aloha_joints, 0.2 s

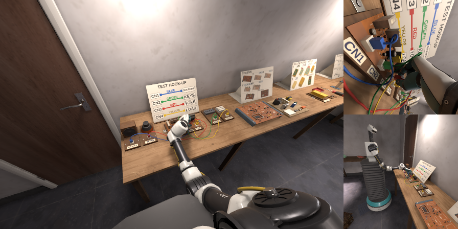R joints 20 -1 73 -51 -51 6, 568 -352 65, 5 -73 -69, 99 -3 10, 0, tips 14 38 125, 16 59 126, 7 45 63, -10 42 56, -22 42 51. Torso joints 387. Base. Head -20 42. Camera 78 -31 694, 69 -25 -68, -34 -94 0
[0.347, -0.011, 1.266, -0.884, -0.898, 0.099, 0.00, 0.014, 0.038, 0.125, 0.016, 0.059, 0.126, 0.007, 0.045, 0.063, -0.010, 0.042, 0.056, -0.022, 0.042, 0.051, 0.387, 0.000, 0.000, 0.000, -0.348, 0.734]

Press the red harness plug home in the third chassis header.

[0.346, -0.012, 1.253, -0.894, -0.890, 0.112, 0.00, 0.017, 0.059, 0.117, 0.019, 0.037, 0.117, 0.007, 0.045, 0.063, -0.010, 0.042, 0.057, -0.022, 0.042, 0.051, 0.387, 0.000, 0.000, 0.000, -0.347, 0.733]
